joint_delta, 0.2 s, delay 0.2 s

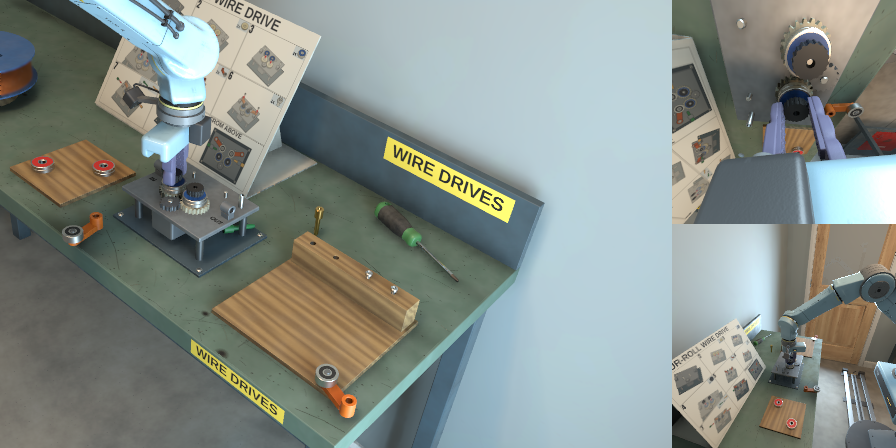R joints -20 48 -19 85 3 59 49, 638 93 94, -1 1 -100, -94 -35 1, 24. Torso joints 520. Base. Camera -1 -619 707, 68 44 -59, 62 -77 14

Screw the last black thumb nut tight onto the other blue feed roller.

R419533344507627550926476 B500500500
